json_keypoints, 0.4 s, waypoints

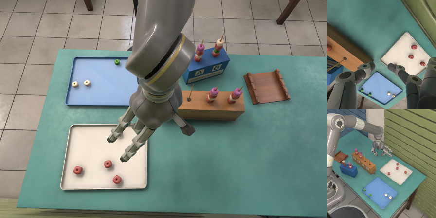R 631 142 994, 3 -3 -100, 75 -66 4, 34, tips 0 -29 176, 30 123 159, 0 27 178, -30 122 160. Base. Camera 797 184 1512, -36 -5 -93, -17 98 1
{"arm": {"points": [626.8, 145.3, 1113.8, 610.5, 159.6, 992.7, 650.8, 124.4, 995.0], "thumb": [0.0, -29.4, 175.9], "index": [30.3, 123.0, 158.6], "middle": [0.0, 27.5, 178.2], "ring": [-30.3, 121.9, 159.5]}, "base": [0.0, 0.0, 0.000]}

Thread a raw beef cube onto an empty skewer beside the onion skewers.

{"arm": {"points": [706.3, 51.8, 1037.6, 694.1, 68.4, 916.5, 725.9, 25.7, 919.1], "thumb": [0.0, -29.5, 175.9], "index": [30.3, 125.1, 157.1], "middle": [0.0, 27.4, 178.1], "ring": [-30.3, 124.4, 157.0]}, "base": [0.1, 0.1, 0.000]}
